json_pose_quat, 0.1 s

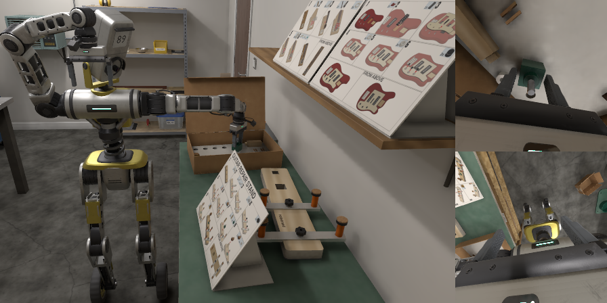R 278 22 512, 0 0 -100, 0 -100 0, 110. L -198 629 61, 0 -1 -100, 76 -65 1, 54. Base. Camera 1440 327 783, -90 14 -42, 13 99 4
{"right": {"position": [0.278, 0.022, 0.512], "rotation": [0.000, -1.000, 0.001, 0.000], "gripper": 0.110}, "left": {"position": [-0.198, 0.629, 0.061], "rotation": [0.004, 0.907, 0.420, -0.001], "gripper": 0.054}, "base": [0.000, 0.000, 0.000]}

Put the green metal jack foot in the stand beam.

{"left": {"gripper": 0.014}}
